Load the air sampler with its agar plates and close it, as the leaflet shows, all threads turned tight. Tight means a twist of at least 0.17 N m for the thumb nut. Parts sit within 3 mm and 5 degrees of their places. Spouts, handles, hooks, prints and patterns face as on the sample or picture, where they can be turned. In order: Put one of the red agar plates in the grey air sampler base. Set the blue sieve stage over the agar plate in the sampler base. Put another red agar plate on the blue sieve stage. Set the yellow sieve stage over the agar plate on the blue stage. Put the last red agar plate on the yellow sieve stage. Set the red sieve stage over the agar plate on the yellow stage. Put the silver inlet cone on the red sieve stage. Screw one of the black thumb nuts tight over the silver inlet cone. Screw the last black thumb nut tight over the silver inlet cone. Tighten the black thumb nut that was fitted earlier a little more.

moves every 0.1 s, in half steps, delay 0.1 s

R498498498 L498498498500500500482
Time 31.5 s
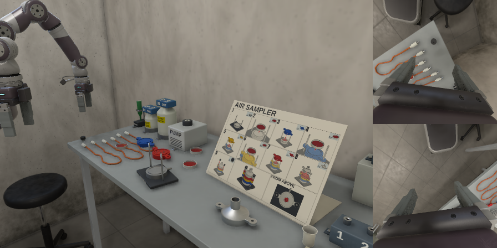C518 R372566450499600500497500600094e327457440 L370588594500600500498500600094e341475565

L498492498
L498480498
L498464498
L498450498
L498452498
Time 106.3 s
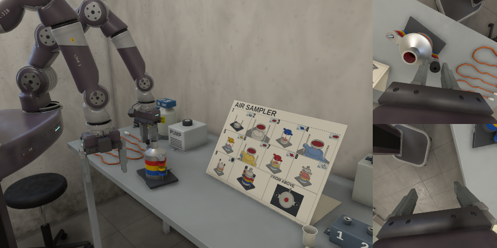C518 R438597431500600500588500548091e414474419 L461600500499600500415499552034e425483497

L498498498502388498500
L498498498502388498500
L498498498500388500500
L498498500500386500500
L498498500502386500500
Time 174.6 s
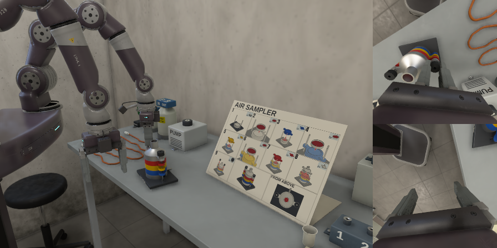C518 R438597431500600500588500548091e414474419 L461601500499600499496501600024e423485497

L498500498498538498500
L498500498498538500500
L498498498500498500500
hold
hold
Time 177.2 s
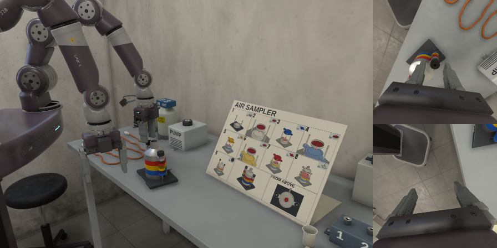C518 R438597431500600500588500548091e414474419 L460595500500600500543500590044e420482497

L454426496
L446434494
L446448494
L458464495
L472478497
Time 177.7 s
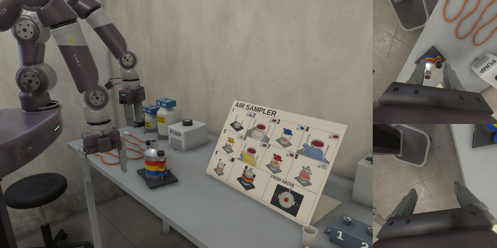C518 R437597431500600500588500548091e414475419 L448579499501600500543500590044e404469496

L486490498
hold
hold
hold
hold
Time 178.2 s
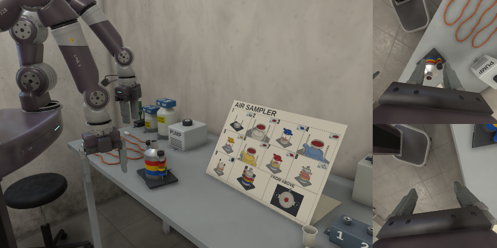C518 R438597431500600500588500548091e414475419 L446577499500600500543500590044e400467495

hold
hold
hold
hold
hold
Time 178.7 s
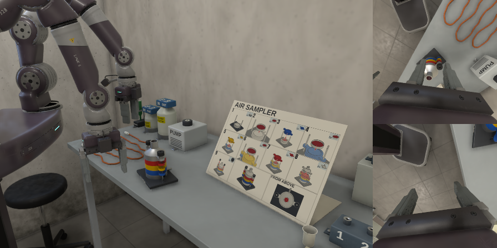C518 R438597431500600500588500548091e414475419 L446577499500600500543500590044e400467496

hold
hold
hold
hold
hold
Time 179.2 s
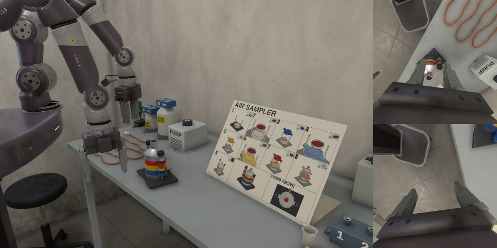C518 R438597431500600500588500548091e414475419 L446577499500600500543500590044e400467496

done
